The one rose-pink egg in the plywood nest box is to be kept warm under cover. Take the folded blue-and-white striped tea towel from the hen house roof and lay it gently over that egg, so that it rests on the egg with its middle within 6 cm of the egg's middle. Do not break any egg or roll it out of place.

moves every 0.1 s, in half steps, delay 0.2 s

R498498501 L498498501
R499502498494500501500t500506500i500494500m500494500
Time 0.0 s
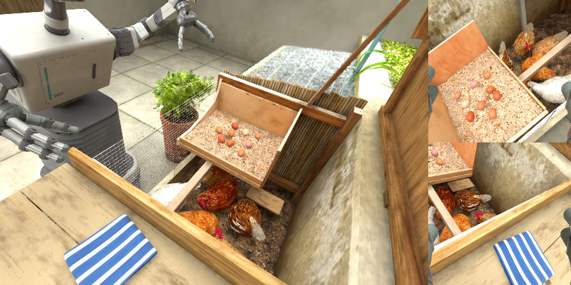C542 R431581330584552512535464414126t500425646i512574647m488574647e315616313 L491570491546563438411531466126t500575645i512426647m488426647e411588582

R501508493484500504500t500512500i500489500m500489500
R502516487475500509500t500511500i500489500m500489500
R505524484470500512500t500509499i500490499m500490499
R506532483466498512500t500507500i500489500m500489500
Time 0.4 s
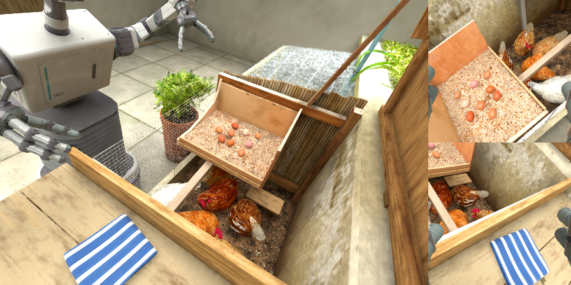C542 R432584328583556507536457418111t500436646i512563647m488563647e314613312 L491570491546563438411530466126t500575645i512426647m488426647e411588582

R506536483466498512500t500506500i500489500m500489500
R507544480466500512500t500506500i500488500m500488500
R507550480466500512500t500506500i500489500m500489500
R506562478466500512500t500507500i500489500m500489500e493492499
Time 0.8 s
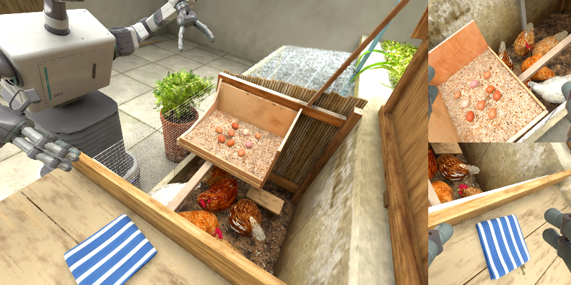C542 R433592324577563493541441430090t500444646i512550647m488550647e312606310 L491570491546563438411530466126t500575645i512426647m488426647e411588582

R508570477465498511500t500508500i500488500m500488500
R510576476469498510500t500509500i500488500m500488500
R507578476473500508500t500509500i500488500m500488500
R506576478477500508500t500509500i500489500m500489500
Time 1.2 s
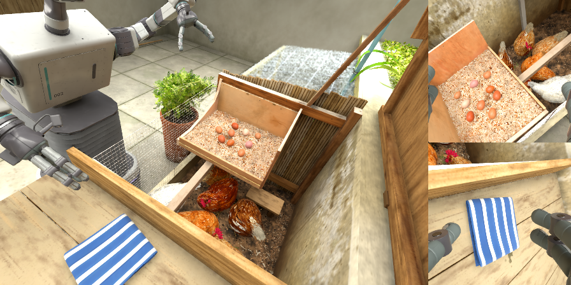C542 R436606319572566478547430447067t500453646i512537647m488537647e309604310 L491570491546563438411530466126t500575645i512426647m488426647e411588582

R505566484481500506500t500509500i500495500m500495500
R503542489489500504500t500512500i500496500m500496500
R500518496t500512500
Rt500504499i500495499m500495499
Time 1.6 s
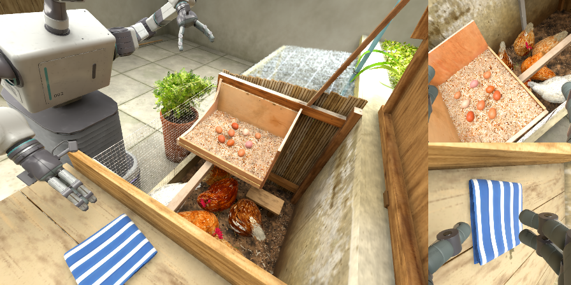C542 R437620315569565469551426457047t500464646i512528647m488528647e308605311 L491570491546563438411530466126t500575645i512426647m488426647e411588582

Rt500513496i500488497m500488497
Rt500504499i500498499m500498499
Rt500501501i500503501m500503501
hold
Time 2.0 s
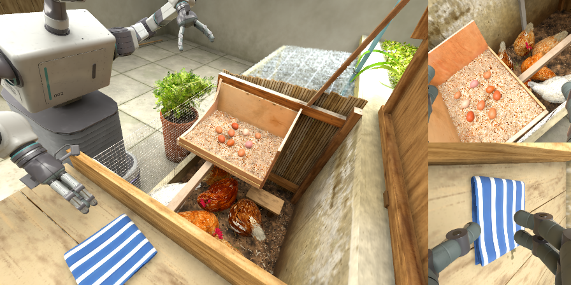C542 R437621315569565469551426457027t500476644i512520645m488520645e308605311 L491570491546563438411531466126t500575645i512426647m488426647e411588582

R496496500t500498501i500504501m500504501
hold
R496496500
hold
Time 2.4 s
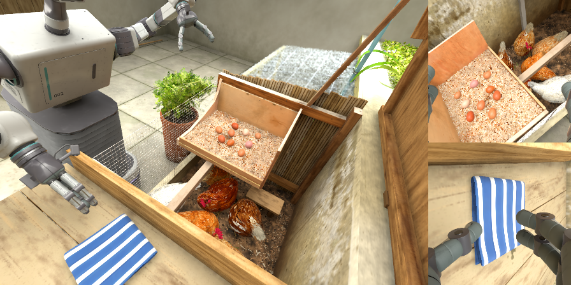C542 R437621314569565469551426457036t500473646i512526647m488526647e308604311 L491570491546563438411530466126t500575645i512426647m488426647e411588582

hold
R500516488500504500500
R505534476500506500500
R508546473500506500500e508532507
R508548477500506500500e508534510
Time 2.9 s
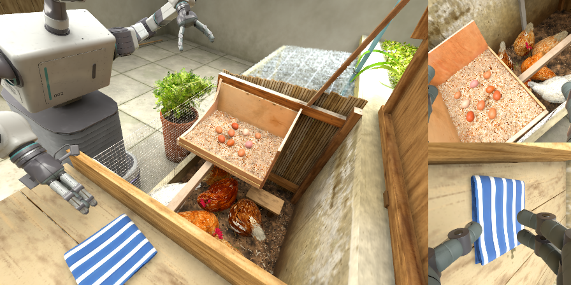C542 R437623313568566468550426456036t500473646i512526647m488526647e308605311 L491570491546563438411530466126t500575645i512426647m488426647e411588582

R507544484
R507534487499502498500
R509528488
R513516486
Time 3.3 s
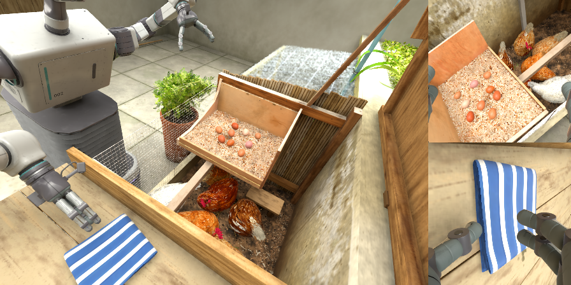C542 R439633308567566466549426454036t500473646i512526647m488526647e308610313 L491570491546563438411531466126t500575645i512426647m488426647e411588582

R514506488495500496500
R510496490491500491500
R509484488489500488500
R510472485488500486500
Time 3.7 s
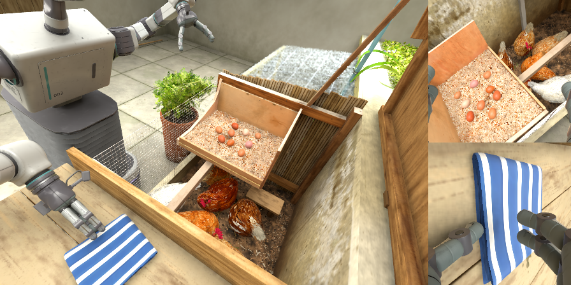C542 R442636306568564464547424456034t500475645i512526647m488526647e310613313 L491570491546563438411530466126t500575645i512426647m488426647e411588582

R513464486487500484500t500499500
R515462485488500486500
R518460483490500490500
R521462479
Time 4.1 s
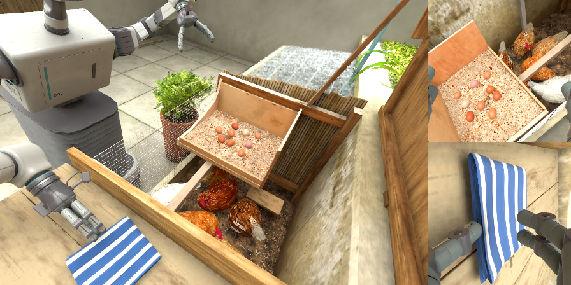C542 R445630303574553459539416463037t500472646i512526647m488526647e309613313 L491570491546563438411530466126t500575645i512426647m488426647e411588582

R523468476
R525474475501500502500
R525482475505500504500
R522492478507500505500t500502500i500497500m500497500
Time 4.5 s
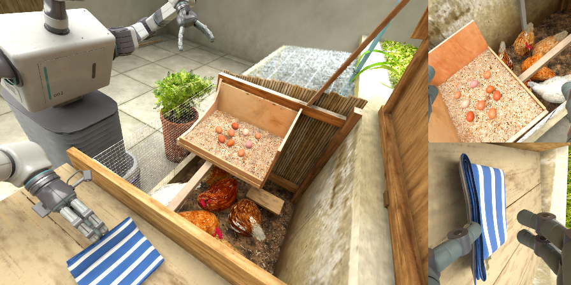C542 R450624298575550457537414465037t500472645i512526647m488526647e315615312 L491570491546563438411530466126t500575645i512426647m488426647e411588582

R513514486510500510500t500505500i500495500m500495500
R503538496513500516500i500495500m500495500e529520502
R492550507516500516500t500505500i500495500m500495500
R486546512515500515500t500505500i500495500m500495500
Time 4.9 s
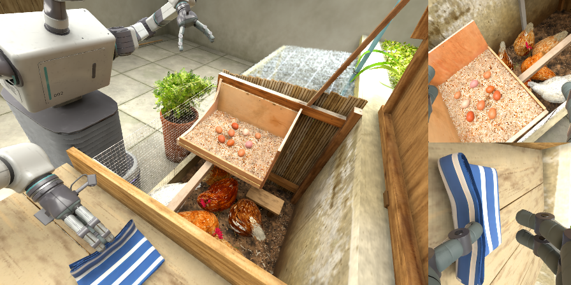C542 R454625294572557461543419460030t500475645i512523647m488523647e322618312 L492570491546563438411530466126t500575645i512426647m488426647e411588582

R488528507510500510500t500505500i500495500m500495500
R495508503t500505500i500495500m500495500
Rt500505500i500495500m500495500
Rt500499500i500495500m500495500
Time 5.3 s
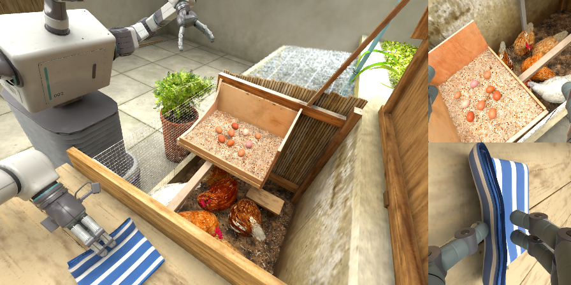C542 R452633296566567466550427453019t500481645i512517647m488517647e322619312 L491570491546563438411531466126t500575645i512426647m488426647e411588582

Rt500499500i500500499m500497500
Rt500508497i500494498m500494498
R497494499t500518493i500489496m500490496 L498496497t500497500i500503500m500503500
R497468499t500523489i500484493m500485493 L502498478498506501500t500491500i500509500m500509500
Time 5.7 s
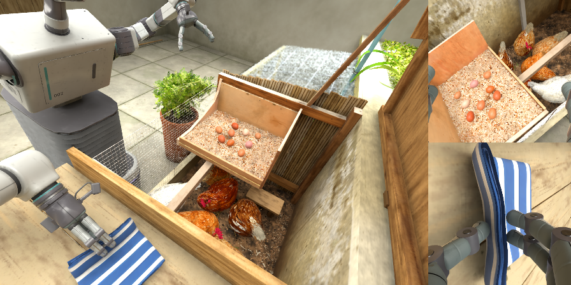C542 R452633296566567466550427453016t500481646i512515647m488514647e322619312 L491570491546563438411530466126t500575645i512426647m488426647e411588582

R497436499502496499500t500521490 L505500456497510502500t500488500i500512500m500512500
R502410503503492498500t500521490m500485493 L509502438494514501500t500489500i500511500m500511500
R504396507505490497500i500485494e534488488 L511504425494516501500t500492500i500511500m500511500
R509392516506490494500e545492491 L511504421494518501500t500494500i500511500m500511500
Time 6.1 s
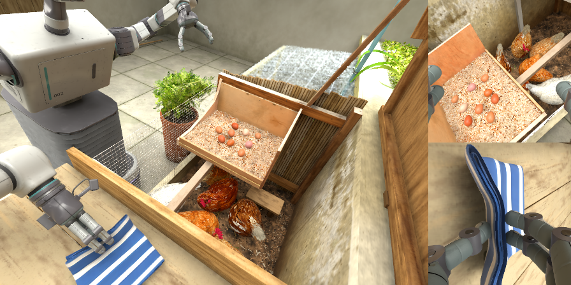C542 R452625296567567468550427454012t500484645i512513646m488512646e324616310 L492570485542563435409529470111t500565646i512437647m488437647e417586582

R514394524508488493500e554490490 L512504418494518501500t500495500i500511500m500511500
R522400536509484495500e564488492 L511502421494516501500t500494500i500511500m500511500
R529404544509482495500e574490493 L513504420495516503500t500493500i500511500m500511500
R536414553510482492500 L514504422494516501500t500492500i500511500m500511500
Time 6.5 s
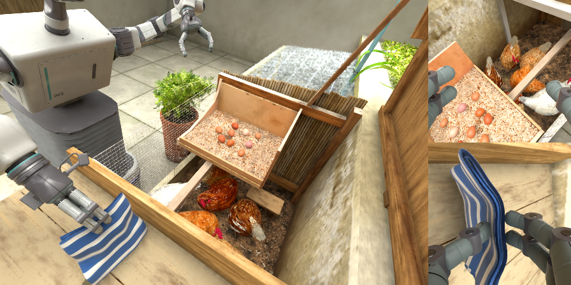C542 R455604300572566477552428454011t500484645i512513646m488512646e335614308 L495572468533560427406527480090t500557646i512450647m488450647e432582578

R540424560510482492500 L513504420492516502500t500492500i500512500m500512500
R544434567510480492500 L511502421492516502500t500491500i500510500m500510500
R550440573511478491500 L510502419494516501500t500491500i500505500m500505500
R552454577514480492500e581500519 L511504421496514500500t500491500i500504500m500504500
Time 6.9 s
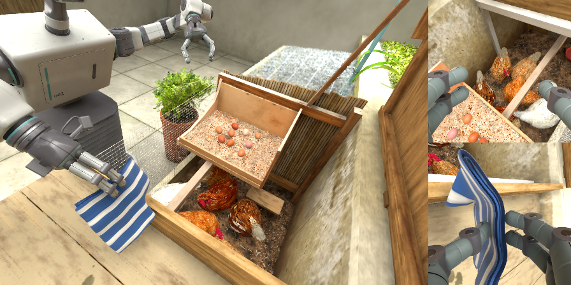C542 R464587312576564491555429456012t500484645i512513646m488512646e350611308 L498573451522558421403524490068t500548646i512463647m488463647e448580571

R555460582514478492500e582502523 L512504418494514501500t500490500
R557470583511478491500e576502526 L512504418495512503500t500497499i500505499m500505499
R558474584511478491500e571502529 L512504418495512503500t500487497i500512497m500512497
R558480584511480491500e569506533 L511500421496512500500t500497500i500501500m500501500
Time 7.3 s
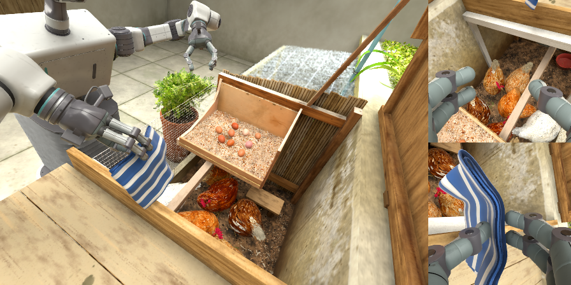C542 R475578329579560509558430459011t500484645i512513646m488512646e366610312 L501575434513555417403523500052t500536646i512468647m488468647e462578561

R556486584511480491500e563506536 L510502423496512500500i500496501m500496501
R558490584511480491500e563508538 L509504422496512500500t500503501
R558492584511480491500e559508540 L511502425496510500500
R553498578510482492500e555510541 L509502433496508500500
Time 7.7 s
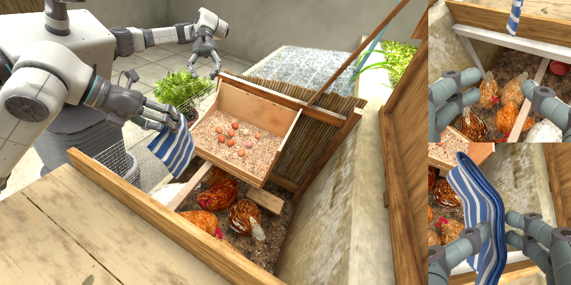C542 R488575347580554526560430462011t500484645i512513646m488512646e379611319 L503576417504553415403521508045t500532646i512470647m488470647e473578548

R545498569508486493500 L506500442496506500500
R537498557507488496500 L503498452497506499500
R528498542507490496500 L502498462498504501500e520496462
R514498524 L500498479
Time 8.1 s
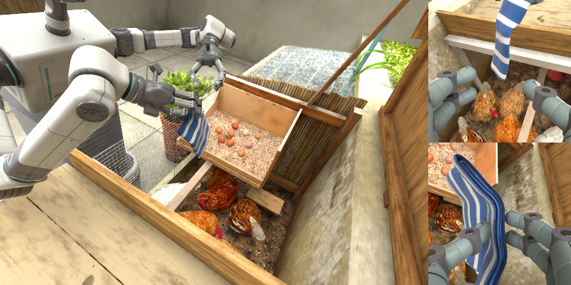C542 R499575363578549539562430465011t500484645i512513646m488512646e389612326 L506577403499551414403521514048t500533646i512468647m488468647e480579538

L498498492
L497496499
hold
hold
